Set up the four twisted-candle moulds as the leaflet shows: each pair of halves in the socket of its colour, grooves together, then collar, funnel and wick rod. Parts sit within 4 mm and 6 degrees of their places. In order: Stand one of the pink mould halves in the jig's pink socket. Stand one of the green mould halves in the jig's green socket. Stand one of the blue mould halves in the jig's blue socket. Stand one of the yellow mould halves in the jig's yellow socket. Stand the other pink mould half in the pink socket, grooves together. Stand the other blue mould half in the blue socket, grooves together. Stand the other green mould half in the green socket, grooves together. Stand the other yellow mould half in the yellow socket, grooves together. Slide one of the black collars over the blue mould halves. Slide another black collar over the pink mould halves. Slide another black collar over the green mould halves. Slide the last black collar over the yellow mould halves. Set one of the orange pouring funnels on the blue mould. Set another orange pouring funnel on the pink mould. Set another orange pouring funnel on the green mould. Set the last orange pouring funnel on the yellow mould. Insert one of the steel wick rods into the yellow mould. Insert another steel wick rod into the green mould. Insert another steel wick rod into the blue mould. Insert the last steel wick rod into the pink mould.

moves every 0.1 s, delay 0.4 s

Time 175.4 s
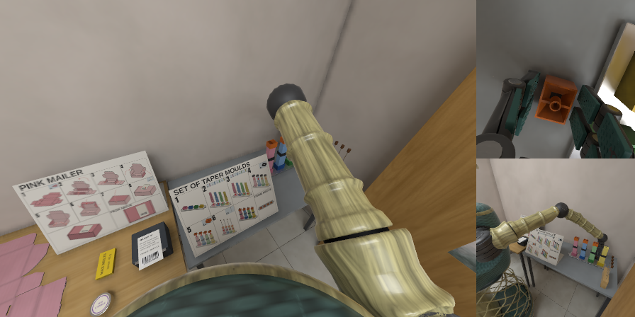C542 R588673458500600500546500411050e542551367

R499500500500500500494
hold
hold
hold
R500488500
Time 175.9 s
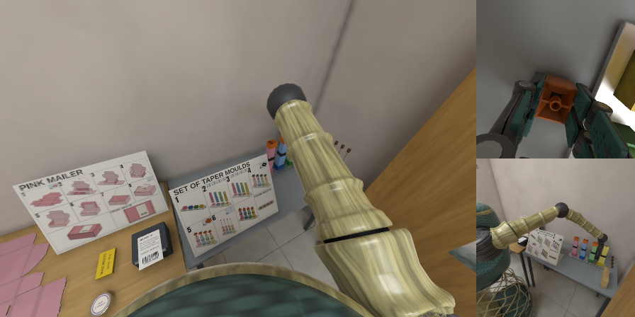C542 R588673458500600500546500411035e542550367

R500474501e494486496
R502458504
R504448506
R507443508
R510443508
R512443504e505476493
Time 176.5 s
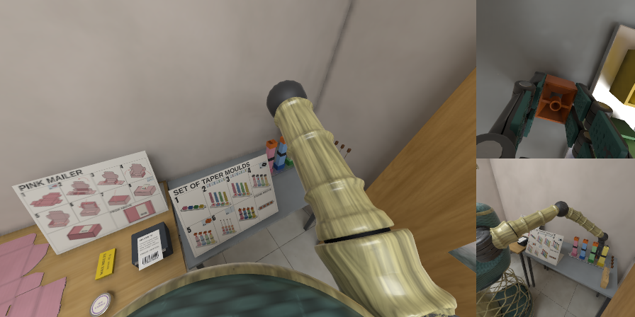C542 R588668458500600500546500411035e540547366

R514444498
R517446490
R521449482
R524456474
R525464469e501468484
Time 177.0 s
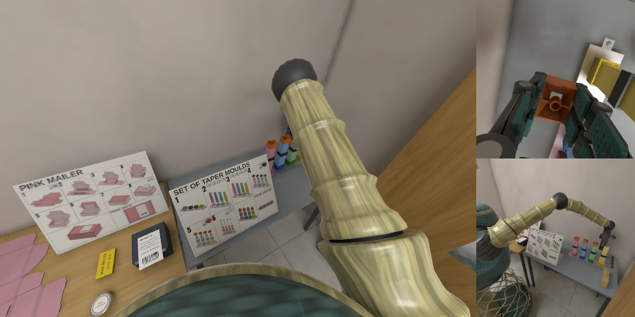C542 R592641461500600500545500411035e543533362

R522478471
R516490478
R509498488
hold
hold
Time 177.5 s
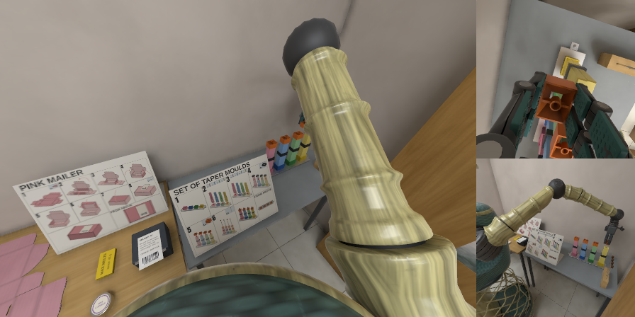C542 R604612451500600500545500411035e545514354

R499500500
R500501500
R500507500
R499513500500499500500
R499515500
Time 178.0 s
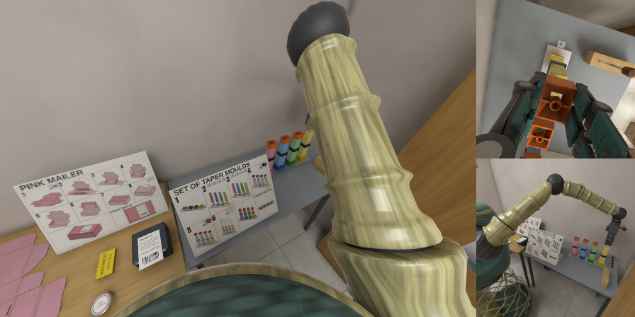C542 R609610444500600500545500411035e546510351

R499512500
R499510499
R499509499
R500509499
R500509500
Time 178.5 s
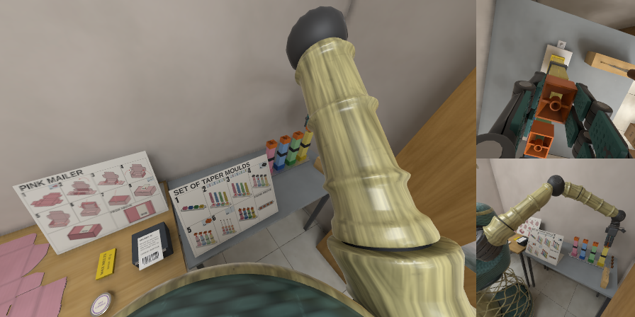C542 R609615445500600500546499411035e546511352

R500506500
hold
hold
hold
R499500499500500500512
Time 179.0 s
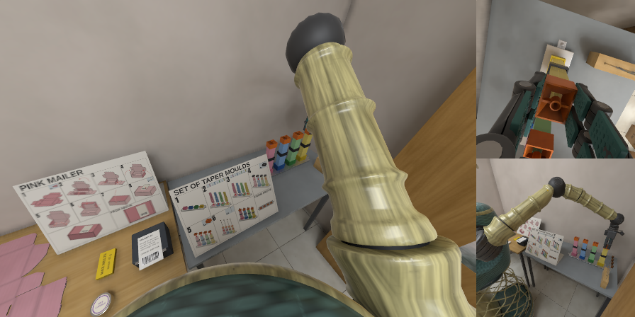C542 R609620444500600500546500411035e546514354

hold
hold
R500499500
hold
hold
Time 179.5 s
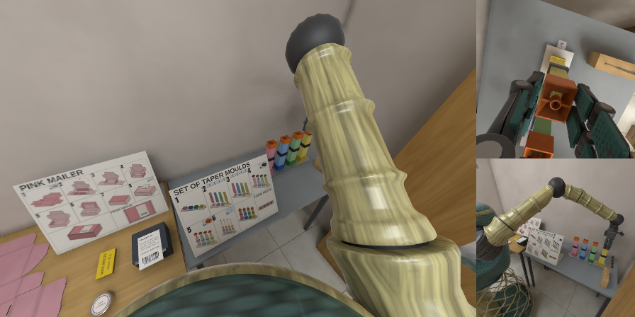C542 R609621444500600500546500411047e546514354

hold
R501487499500495500500
R503475497500489500500
R507467492500481500500e507479488
R513467486500473500500e512475485
R519474481500468500500
R524482477500466500500
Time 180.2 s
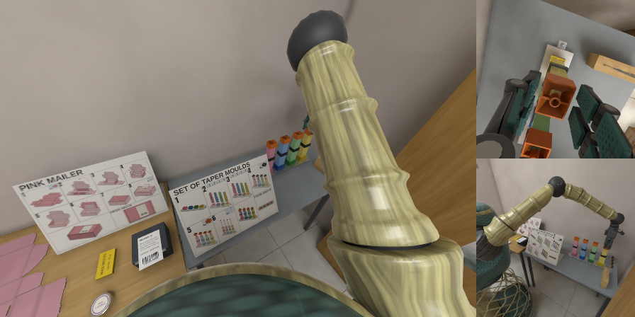C542 R609617444500600500551500414047e547512353

R527490474499465500500
R527495472499463500482
R527502471500463500500
R527507469500463500500e535482481
R527512468500463500500
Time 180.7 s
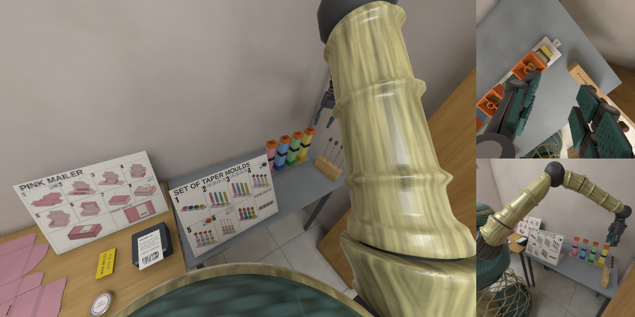C542 R619604435500600500589500454047e556498345

R527516469500464499500
R523516474500472499500
R517513480499481500500
R508507489499491500500
R502501497
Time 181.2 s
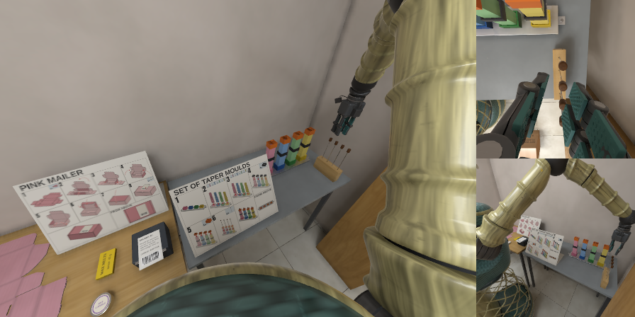C542 R634608418500600500597500523029e576487333

hold
R499499500500500500500
hold
R500501500
R499512500
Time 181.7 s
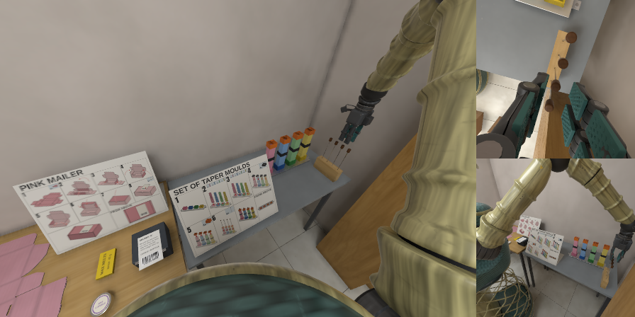C542 R641612411500600500589500546029e588485328

R499523500
R500526500
R500521500
R499510499
R499501499
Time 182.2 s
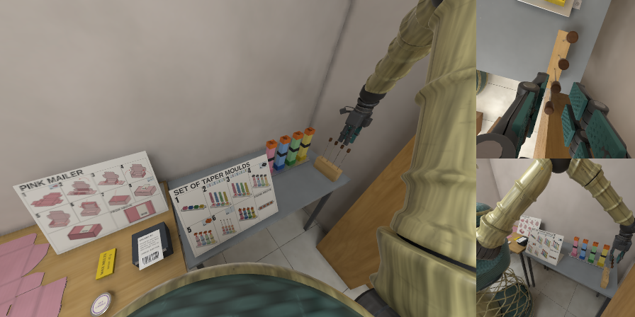C542 R641615411500600500589500546029e589486329

hold
R500499500500500500479
R500500500
hold
hold
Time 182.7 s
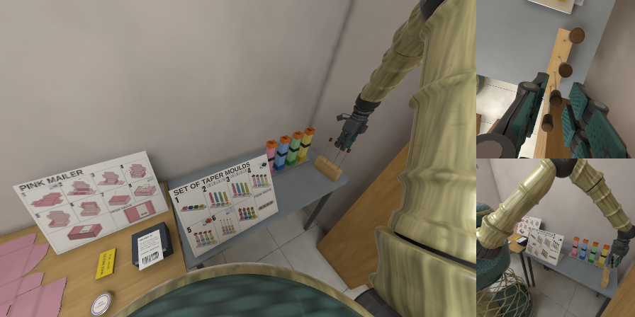C542 R641623411500600500589500546029e591490332

hold
R499499500500500500497
hold
hold
hold
hold
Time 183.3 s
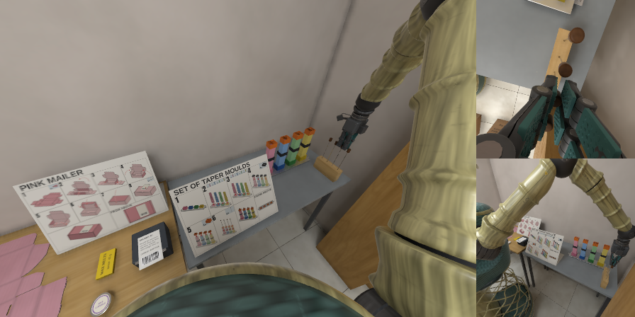C542 R641623411500600499589500546009e591490332

R500487500e494495497
R500473500
R499456499
R498446499
R491445499
R482451501
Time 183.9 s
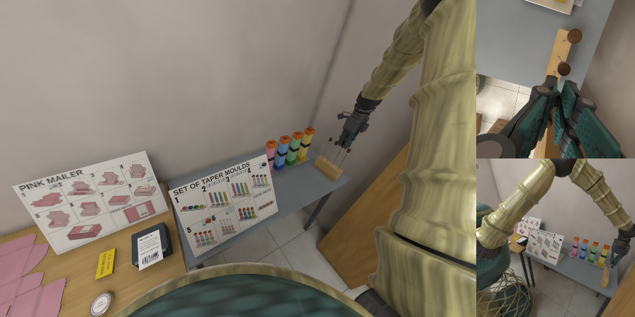C542 R640620411500600499589500546009e589489332

R470456504e471483487
R460458509
R457460516
R461461524
R469462532
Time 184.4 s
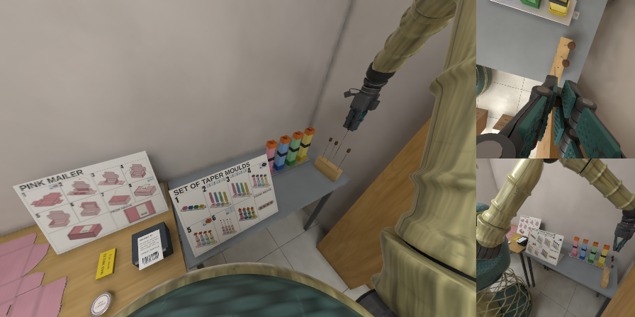C542 R637595411500600500589500546009e583478322

R476463539
R482466544500500500500
R486472546e498523527
R490486539e500524526
R493498529e502520521
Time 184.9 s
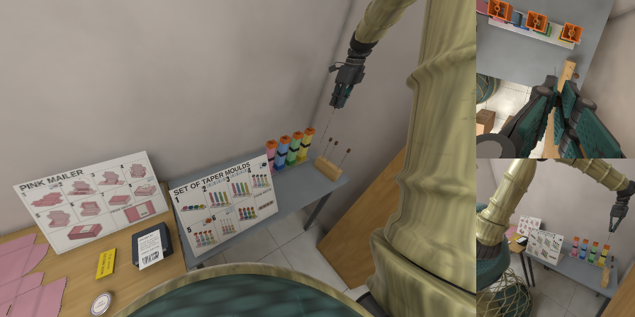C542 R615571424500600499589500546009e568474320

R497502515
hold
hold
hold
R499505500
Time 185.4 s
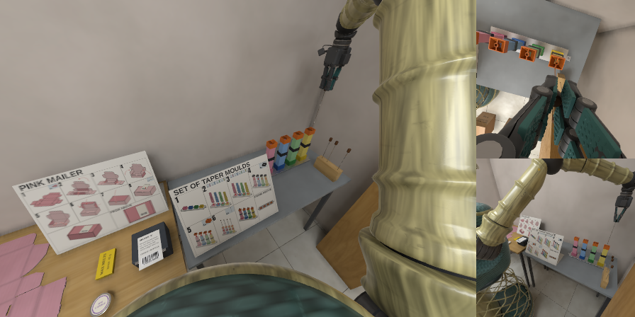C542 R609561444500600499589500546009e567485332

R500510500
R500511500
R499511500501500500500
R499516499
R499522499501500500500
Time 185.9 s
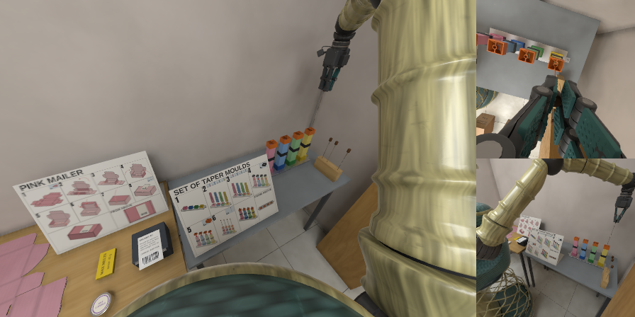C542 R609563444500600499589500545009e567485333

R500533500
R500542500
R500546500e498512511
R500546500
R499546500
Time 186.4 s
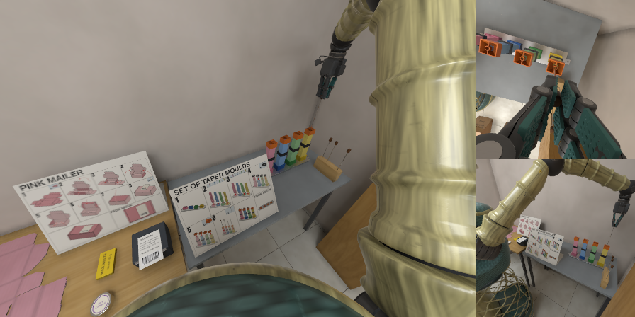C542 R609573445500600501589499546009e567486334

R499546499
R500543499
R500537500
R499526500
R499515499e497507505
